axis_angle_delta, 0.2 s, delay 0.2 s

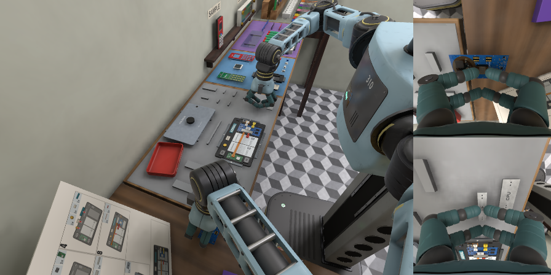R 350 -225 10, 1 7 -100, -99 12 0, 3, tips 19 -9 109, 19 10 109, -19 6 107, -19 -6 107. L 416 303 31, 14 -1 -99, 12 99 1, 8, tips 19 12 109, 19 -12 109, -19 -6 107, -19 6 107. Base. Camera 318 499 586, 24 -64 -73, -95 -30 -5

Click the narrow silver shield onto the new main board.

right position: 3.4 9.8 1.3; rotation: 0.65 0.74 0.17 0.1; gripper: 0.0; thumb: 0.0 0.4 -0.2; index: 0.0 -0.6 -0.4; middle: 0.0 -0.3 -0.2; ring: 0.0 0.3 -0.2
left position: 0.0 0.0 0.0; rotation: -0.97 0.23 -0.04 0.1; gripper: 0.0; thumb: 0.0 -0.5 -0.3; index: 0.0 0.6 -0.4; middle: 0.0 0.4 -0.3; ring: 0.0 -0.4 -0.3
base: 0.0 0.0 0.0
